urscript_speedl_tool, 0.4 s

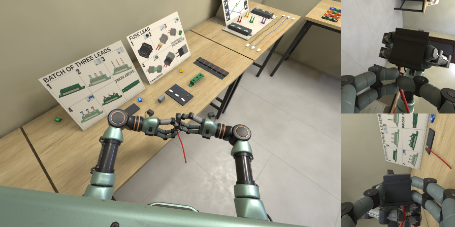R 40 550 346, -95 4 32, 3 100 -3, 33, tips 0 -25 145, 12 25 146, -12 24 146. L 31 557 304, 95 32 1, 32 -94 12, 0, tips 0 7 129, 12 -7 131, -12 -6 131. Base. Camera 725, 0 82 57, 100 0 0

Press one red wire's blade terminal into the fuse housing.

speedl(in_tool([0.000, -0.001, 0.000, 0.00, 0.00, 0.00]), a=5) # right
rq_move(218) # right
set_thumb([0.000, 0.000, 0.000]) # right
set_index([0.000, 0.000, 0.000]) # right
set_middle([0.000, 0.000, 0.000]) # right
speedl(in_tool([0.013, 0.002, 0.002, 0.00, 0.00, 0.00]), a=5) # left
rq_move(255) # left
set_thumb([0.000, -0.006, -0.003]) # left
set_index([0.000, 0.002, -0.002]) # left
set_middle([0.000, 0.005, -0.005]) # left
set_base([0.000, 0.000, 0.000])
